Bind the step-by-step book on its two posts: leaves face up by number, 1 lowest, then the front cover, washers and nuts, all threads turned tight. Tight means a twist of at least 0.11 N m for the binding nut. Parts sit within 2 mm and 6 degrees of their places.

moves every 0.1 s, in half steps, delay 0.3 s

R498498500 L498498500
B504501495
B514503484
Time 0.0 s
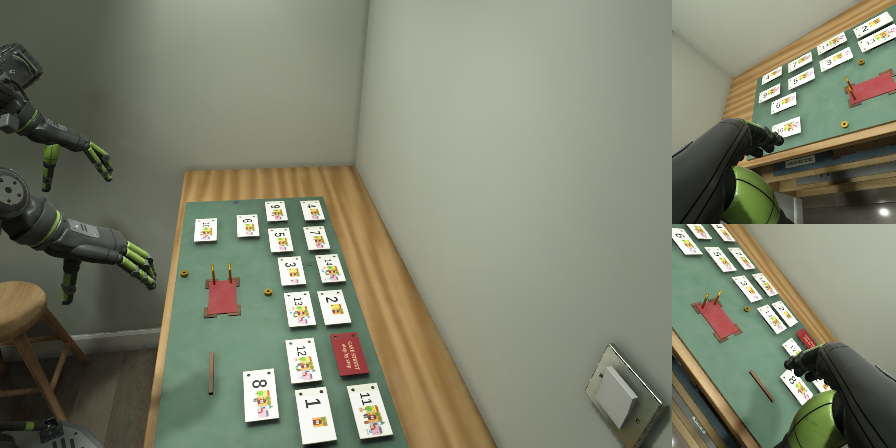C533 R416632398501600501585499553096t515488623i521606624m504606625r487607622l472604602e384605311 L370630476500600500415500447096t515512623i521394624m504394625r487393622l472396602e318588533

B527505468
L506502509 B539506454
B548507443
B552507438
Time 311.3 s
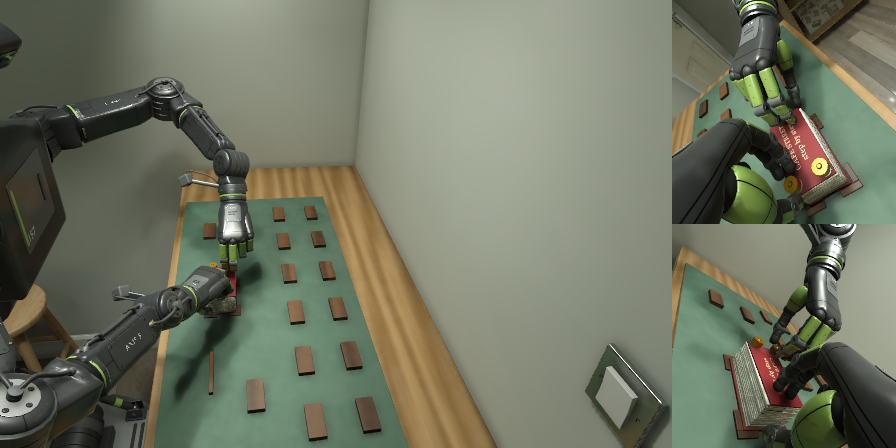C533 R445679445516589544529453584034t515522624i524571625m506571625r490540566l479539559e413630332 L447676473499600501467498594021t516471624i523435625m506435625r490461564l478461558e396604551

L498498500498454502500e501452477
L496498501498452502500e501488494
Rm500497501 L496500499500446500500e503530512
L500500500500438498500e506560519
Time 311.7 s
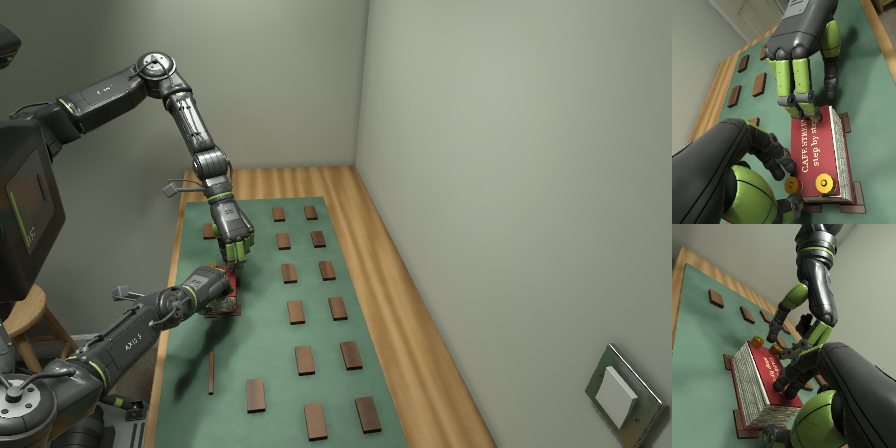C533 R445679445516589544529454584034t515522624i524571625m506571625r490540566l479539559e413630333 L447676473499600501434499576021t516471624i523435626m506435625r490460566l479461560e395590547

L502498502500434498500e512560510
L502496502500420500500
L500496500500404500500
L500498500502394500500e554504429
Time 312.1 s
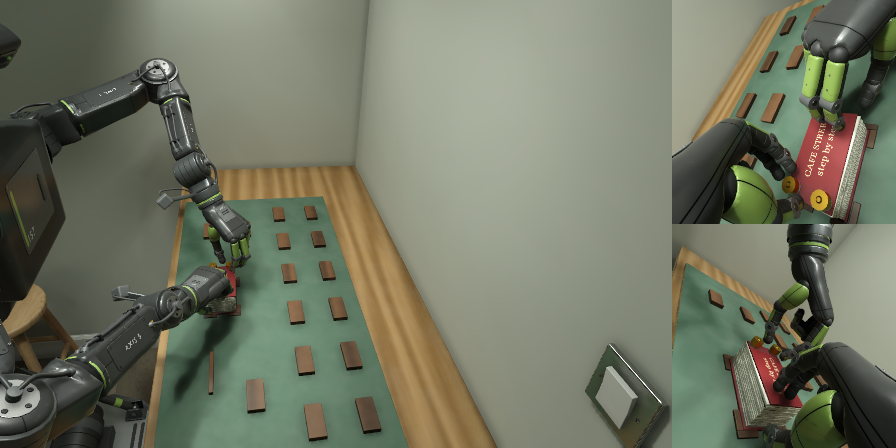C533 R445679445516588544529453584034t515522624i524571625m506571626r490540566l479539559e413630332 L446676473499600500408499540021t516471624i523435626m506435625r490460566l479461560e396600549

L500500498502394500500
Rm500498500 L498500498502400500500e547500418
L496502501500410500500e538498420
L498504502502426500500
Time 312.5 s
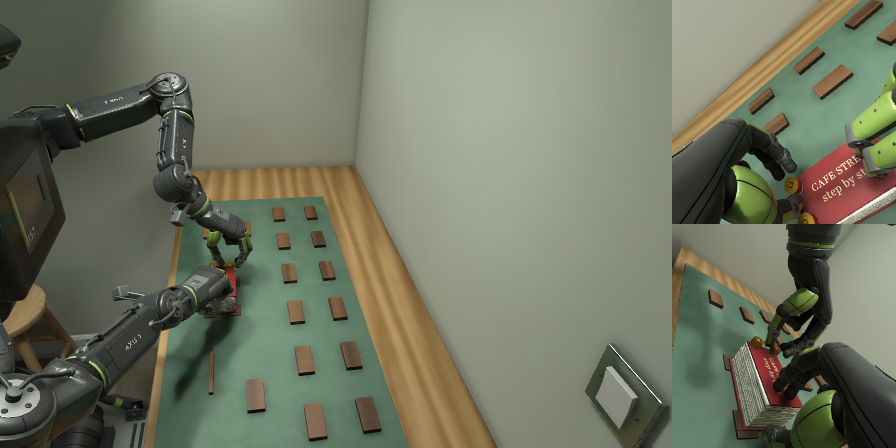C533 R445679445516588544529453584034t515522624i524571625m506571626r490540566l479539559e413630332 L447675473500600500406500466021t516471624i523435626m506435625r490460566l479461560e406603536

L498506502502444502500
L498504500500466502500
hold
hold
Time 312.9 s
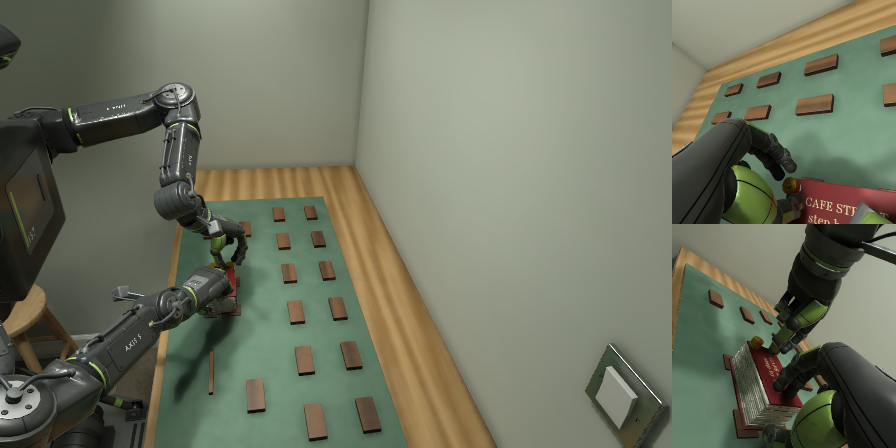C533 R445679444516588544529453584034t515522624i524571625m507571626r490540566l479539559e413630333 L447676473500600501440500420021t516471624i523435626m506435625r490460566l479461560e413604523

L497498503
Lt499498500i500505499m500503500
Lt499496501i500506500m500504501
Rm499498499
Lt500496500i500504500m500505500
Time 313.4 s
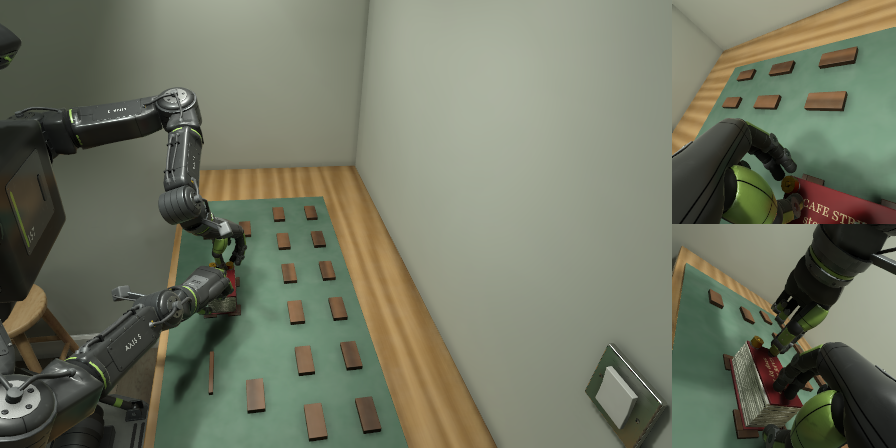C533 R445679444516588544529453584034t515522624i524571625m507571625r490540566l479539559e413630333 L447676473499600501444500417020t515471624i523436626m506436625r490460566l479461560e413605522

Li500502499m500502499
Rm500497500 Lt501488496i499506498m500505498r500500498l500500498
Lt502484495i499507497m500505497r500500497
Lt502483494i499508497m500506497l501500497
Lt502481493i498510496m500508496r500500497
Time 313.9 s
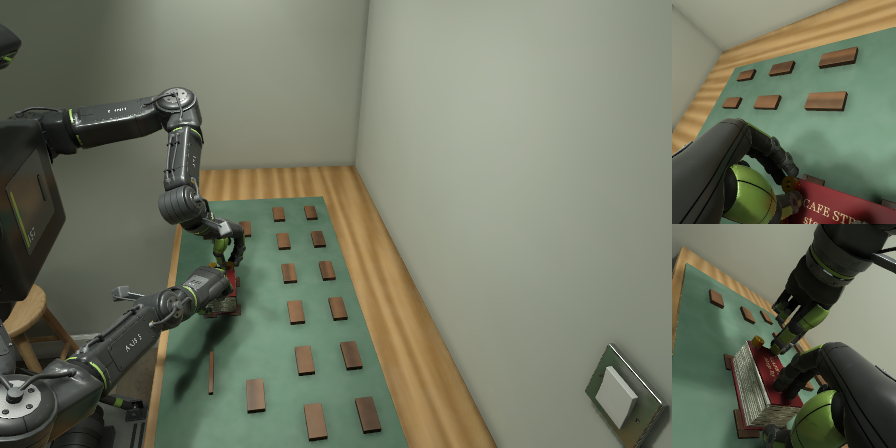C533 R445679445516589544529454584034t515522624i524571625m506572625r490540566l479539559e413630333 L447677473499600501444500417011t515467625i524441625m506441625r490460566l479461559e413605522

Lr500500497l501500498
Rm500496501 Lr500500497l500500498
L498498502500508498500i498509497r500500497l500500498
L498500502500520498500
Rm500496500 L500500502500532500500m499507497r500499497l500499498e492488518
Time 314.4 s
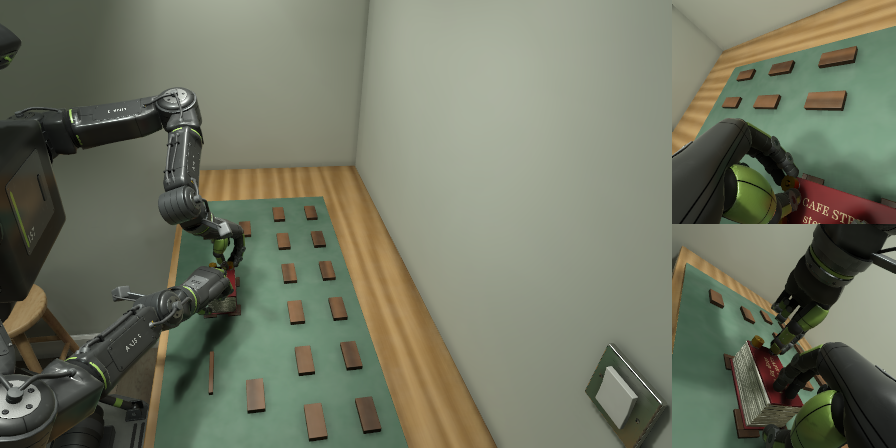C533 R445679445516589544529454584034t515522624i524571625m506572625r490540566l479539559e413630333 L447677473499600501444500417008t515465624i524442625m507442624r490460561l479461555e413605522

L500500502500542500500
L500500502500550500500t501478491i498511495m499508496l500499498
L500500502500556500500t501475490i498513495m500508496r499499498l500499498
L500500502500556500500t500474489i498514495m500508496e477486544
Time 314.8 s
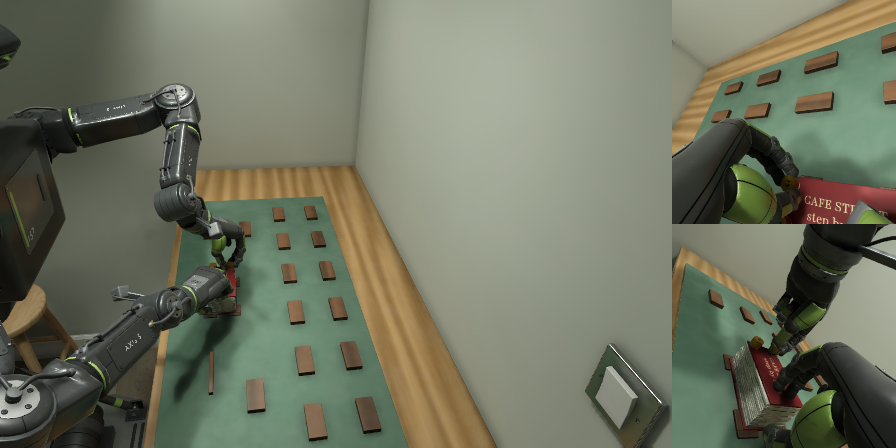C533 R445679444516588544529453584034t515522624i524571625m506571626r490540566l479539559e413630333 L447677473500600501427500432008t517465624i523442625m506443624r491459558l479460553e411603526

L500498502498550500500t498473487i497515494r499499499l500499499
L500498500498542500500t496474488m500506497r500498499
L502498500500532498500t493476490
L502498500500520498500
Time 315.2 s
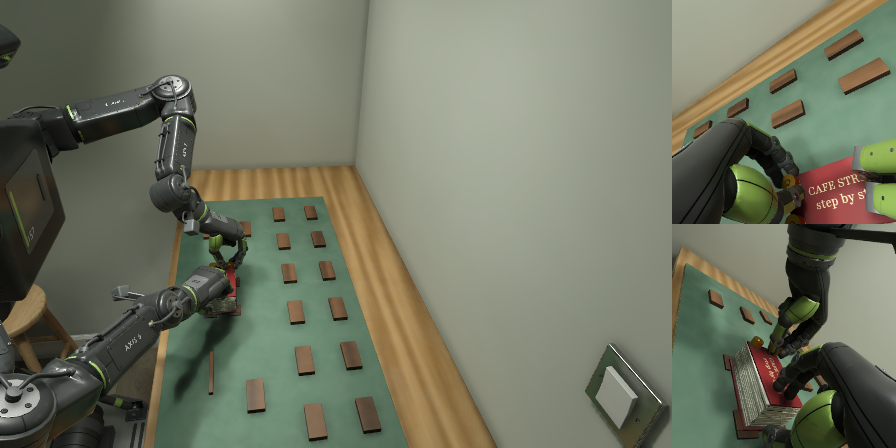C533 R445679445516588544529453584034t515522624i524571625m506571625r490540566l479539559e413630333 L446677474499600500406499466006t521464624i525441625m506445623r490459556l478459551e407601535

Lt491478490i498514494m500506497
Lt492479491i498510496
L499500504t492480491i498508497
Rm499496499 Lt492480491
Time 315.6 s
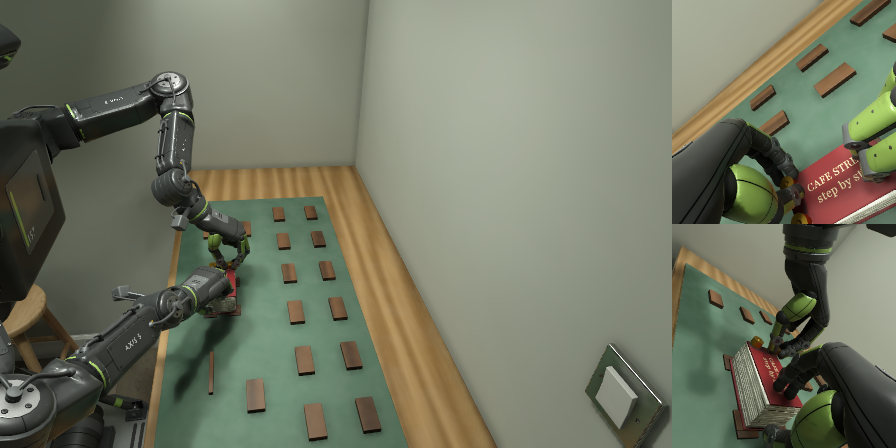C533 R445679444516588544529453584034t515522624i524571625m507571626r490540566l479539559e413630333 L447677473500600500402500481005t520464624i523444624m505442624r490457556l478458551e405601538

L499500504500506500500t491480491
L499500504500516500500
L499498506500524500500t491478491i499509497m500510496
Rm500496499 L499498506500532500500
L499500506500530500500e484492520
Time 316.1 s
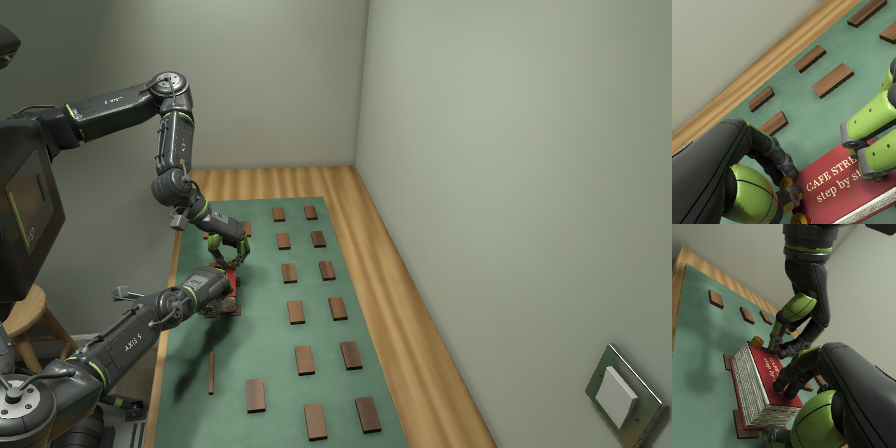C533 R445679445516588544529453584034t515522624i524571625m506571625r490540566l479539559e413630333 L447677473500600500401500485006t519463624i523444624m505442624r490457556l478458551e404601539

L499500506500524500500t489480491i498508497
L501500506500514500500t488482491i498507497m501508496
Lt489483492i498506497m501507497
Rm500495500 Lt489483493m501508497
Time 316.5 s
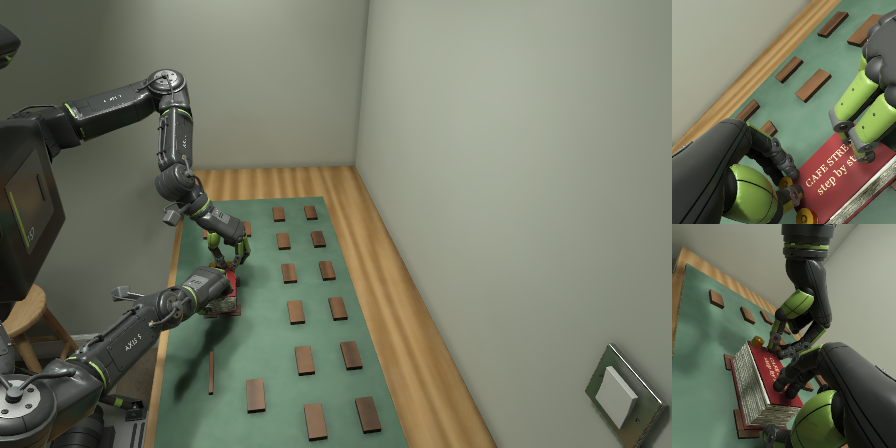C533 R445679445516589544529454584034t515522624i524571625m506571625r490540566l479539559e413629333 L446677473500600500400500506005t520463624i524445625m505442624r490457556l478458551e401600544

Lt489481491i499507497m501510496
Lt488478490i499508497m500511495
L499500506502508500500
L501498506502516500500
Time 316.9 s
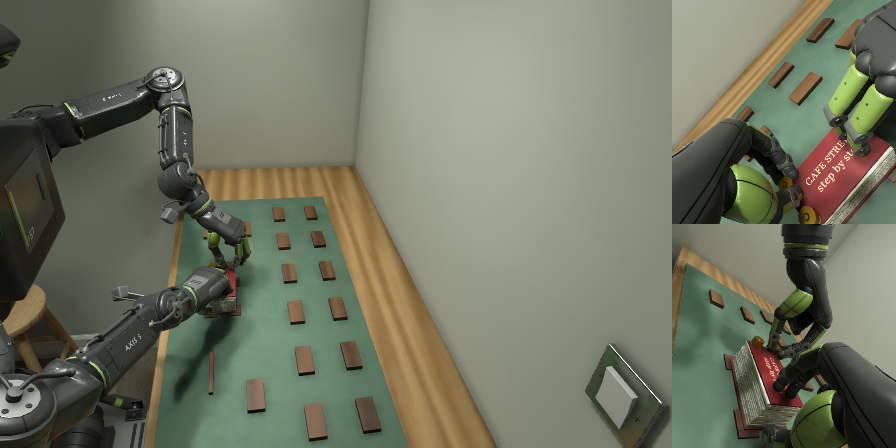C533 R445679445516588544529453584034t515522624i524571625m506571625r490540566l479539559e413629333 L446677473500600500401500510006t519464624i523444624m506441625r490457556l478458551e400600544

L501498506500526500500
L501500506500532500500
L501500506500530500500
L501498506500524500500
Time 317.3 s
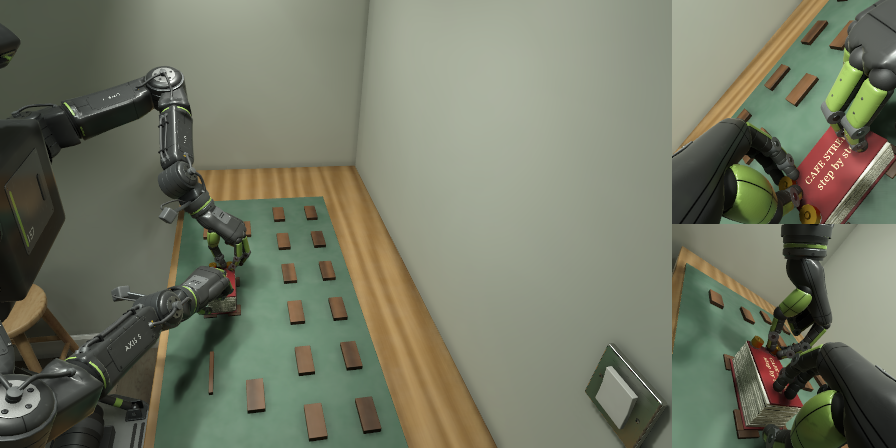C533 R445679444516588544529453584034t515522624i524571625m506571625r490540566l479539559e413630333 L446677473500600500402499518006t519464624i524445624m505441625r490457556l478458551e399600546

L503498503498516500500
Lt499480492m501509496
Lt514489497i497509497m500506498
Lt514496500i498506498m500503499
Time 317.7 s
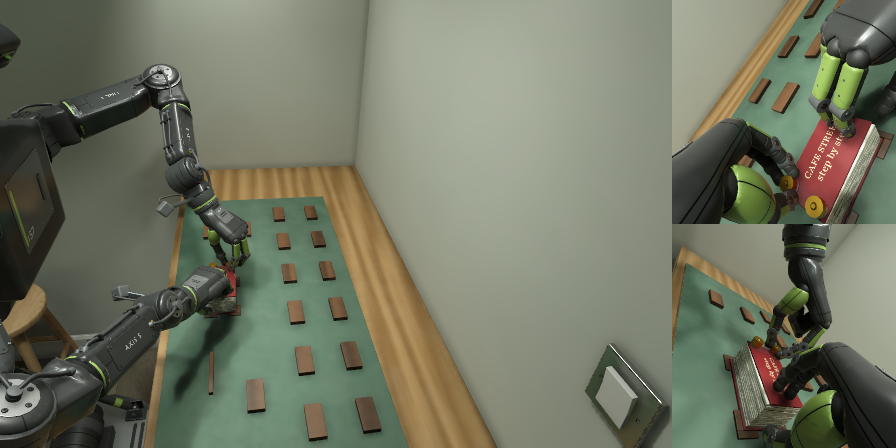C533 R445679445516589544529453584034t515522624i524571625m506571625r490540566l479539559e413629333 L446677473500600500407499538003t504461622i525443625m505443624r490457556l478458551e397599549

Lt511496500
Lt510500501i499503499m500500499r500500502l500501501
Lt508509503i500495500m500493501r500503503l500500503
Lt507517504i501488501m500487502r500502506l501502507
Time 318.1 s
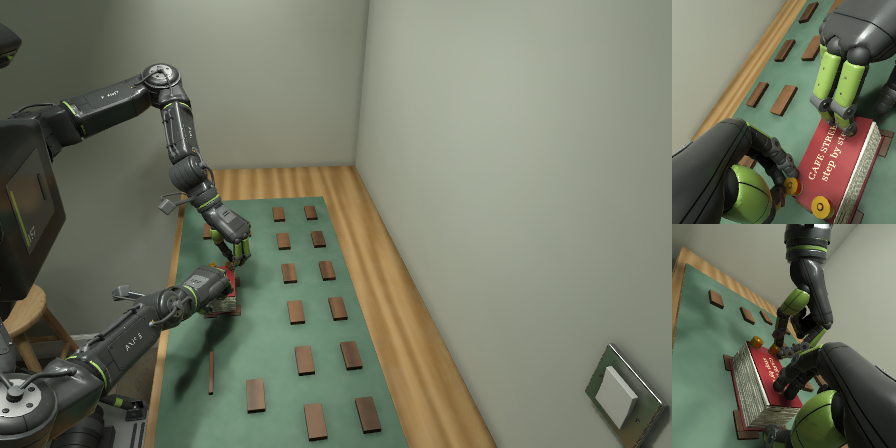C533 R445679445516588544529453584033t515522624i524571625m506570625r490540566l479539559e413629333 L447677474500600500408500539000t504456620i524444625m506445624r490457556l478458551e396599549

Rm499497500 Lt507519504i501488501m500488502r500502508l501502505
Lt510516503i500491501l500501503
Lt506507501i499497500m500497500r500500504l500500502
Rm500497500 Lt503501500
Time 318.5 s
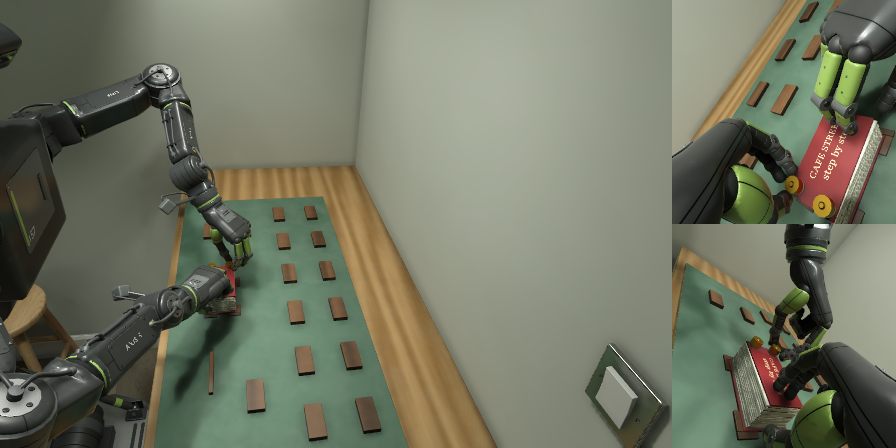C533 R445679445516589544529453584033t515522624i524571625m506570625r490540566l479539559e413630333 L447677474499600500408499539022t510470624i524434626m506433625r490460562l479460557e396599549

hold
Lt499499500l500500501
L498498500
L498486500
R500506498 L498472500l501501501
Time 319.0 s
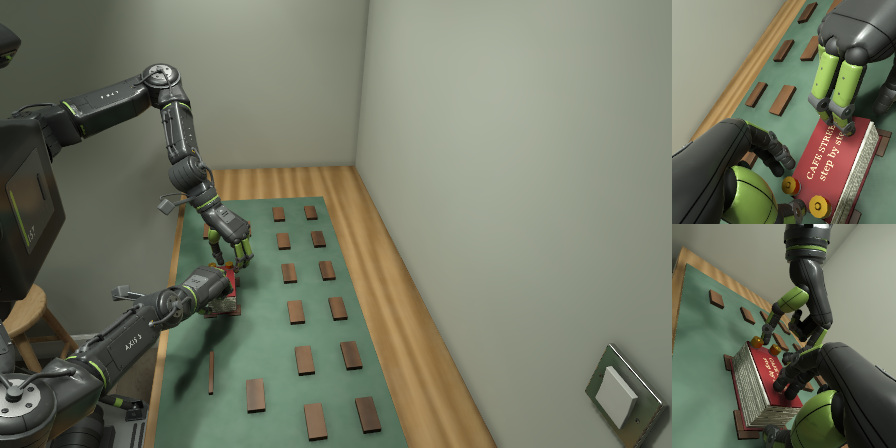C533 R445679445516588544529453584034t515522624i524571625m506571625r490540566l479539559e413629333 L447677473499600500408499539031t516476624i523431626m506430625r490460566l478460559e396600549

R500494498m500497500 L497460507
R500480498 L495456513e481468506
R501464494m500499499 L489456533e466468520
R499454488m500502500 L481460553
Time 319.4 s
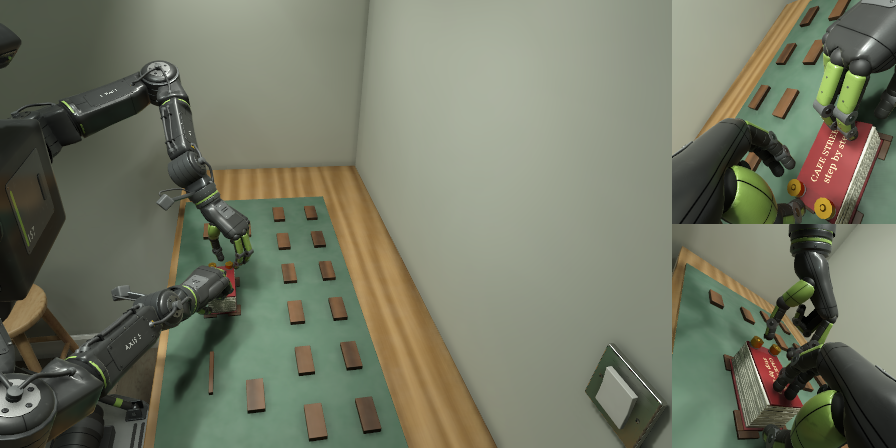C533 R445679444516589543529454584033t515522624i524571625m506570626r490540566l479539559e413629332 L447672474499600500408499539031t515476625i523431626m506430625r490460566l479461560e395597549

R499454469m500503500 L477460571
R501460449 L474460577
R505468448e468430474 L479470562
R505476460e473454481 L486480540
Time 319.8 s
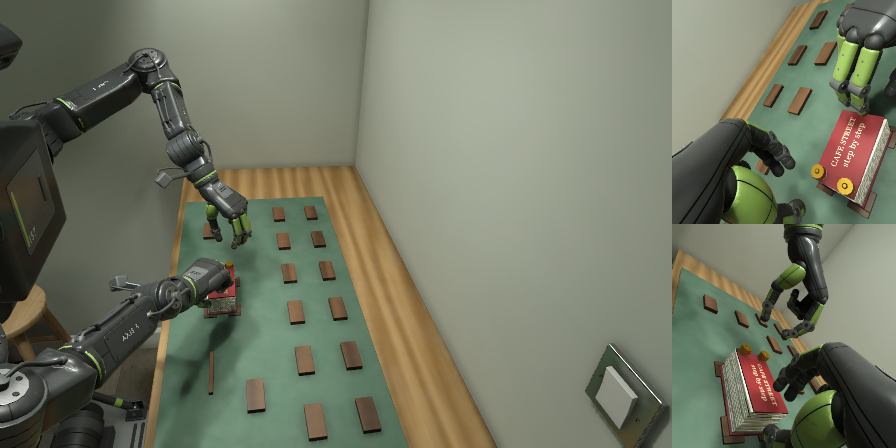C533 R445671441515589543529455584033t515522624i524571625m506570625r490540566l479539559e411620330 L444663484499600500408500539031t515476625i523431626m506430625r490460566l479461560e384592557

R505484466e474480485 L494486528
R503486469500500500500 L493488526
R502482471 L492484526
R499478459 L488484527
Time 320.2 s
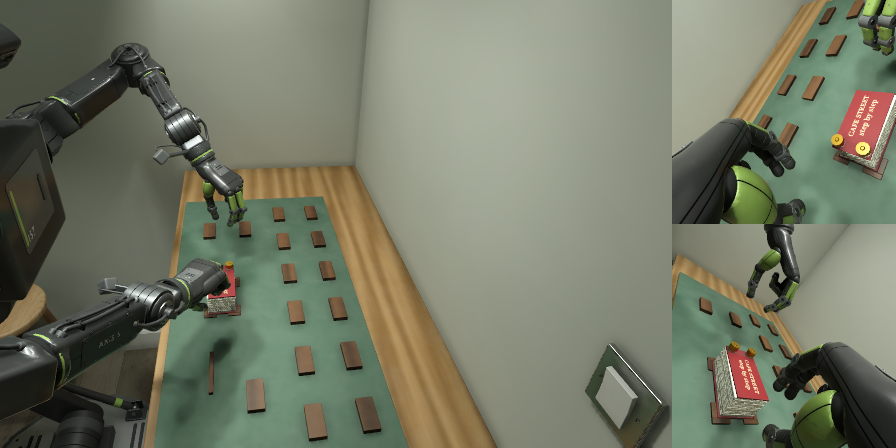C533 R446665431516589543530454584034t515522624i524571625m506571625r490540566l479539559e405610324 L440658495499600499408499539031t515476625i523431626m506430625r490460566l479461560e373592564

R502470442 L488484529
R502470442 L493488522
R500476455
R499488476
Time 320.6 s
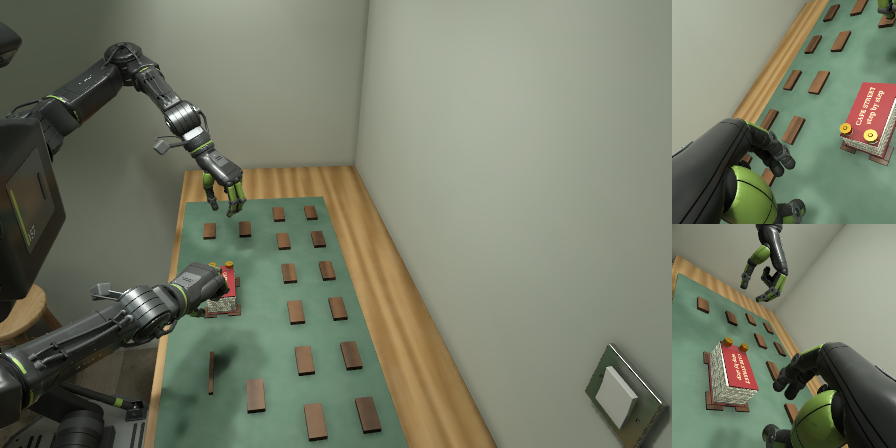C533 R447660421516589543529454584034t515522624i524571625m506571625r490540566l479539559e394614318 L439655501499600500408499539031t515476625i523431626m506430625r490460566l479461560e367592567

R500496492
R500498500
hold
L496498501
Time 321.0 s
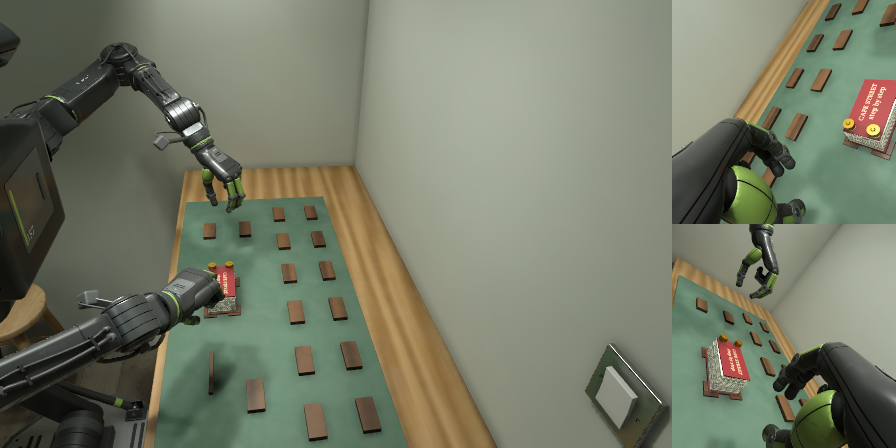C533 R447657415516589543529454584034t515522624i524571625m506571625r490540566l479539559e388615315 L439655502499600500408499539031t515476625i523431626m506430625r490460566l479461560e366593568

hold
hold
hold
hold
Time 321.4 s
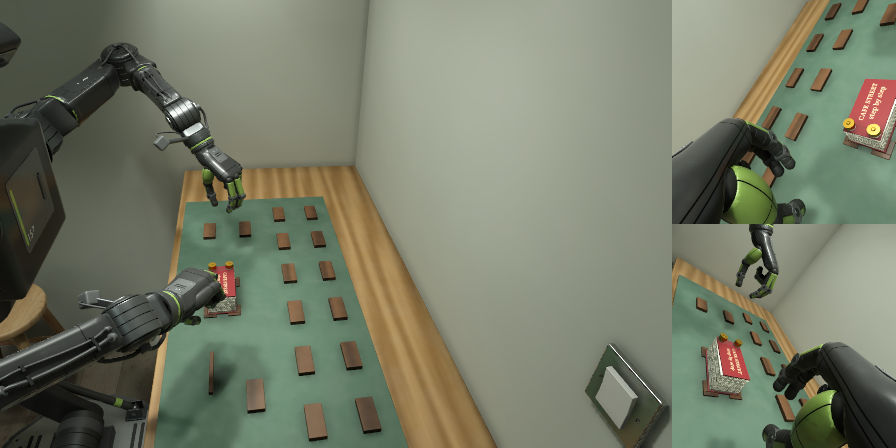C533 R447657415516589543529454584034t515522624i524571625m506571625r490540566l479539559e389615315 L438655502499600500408499539031t515476625i523431626m506430625r490460566l479461560e366593568

hold
hold
hold
hold
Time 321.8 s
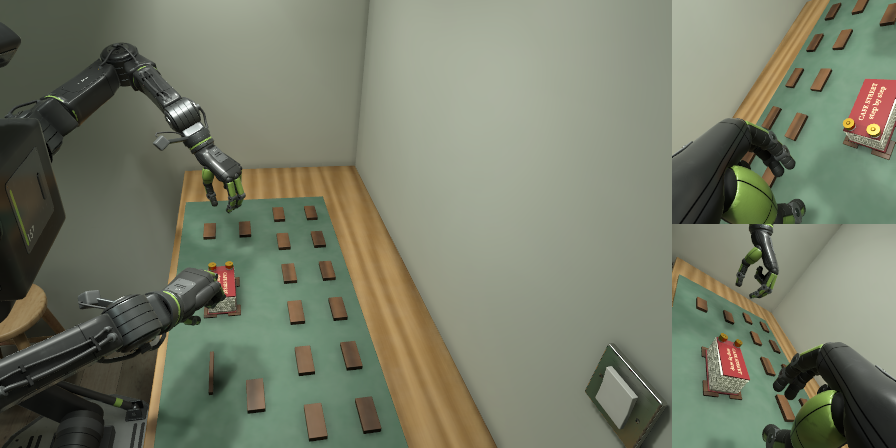C533 R447657415516589543529454584034t515522624i524571625m506571625r490540566l479539559e389615316 L438655502499600500408499539031t515476625i523431626m506430625r490460566l479461560e366593568

hold
hold
hold
hold
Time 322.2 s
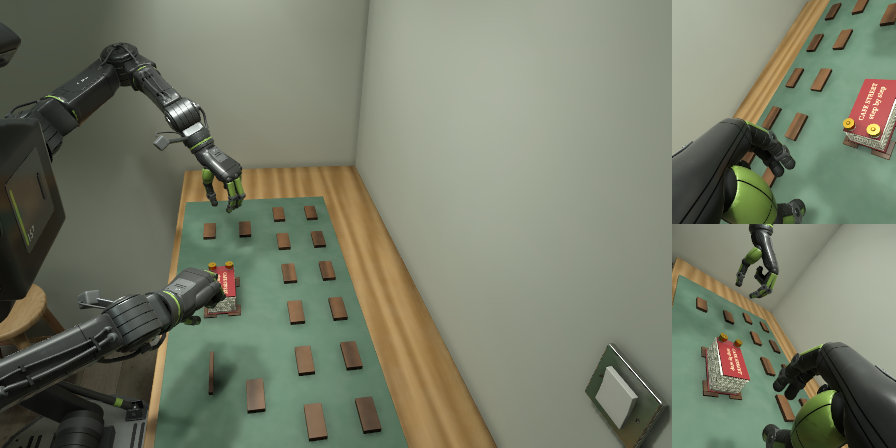C533 R447657415516589543529454584034t515522624i524571625m506571625r490540566l479539559e389615316 L438655502499600500408499539031t515476625i523431626m506430625r490460566l479461560e366593568

done
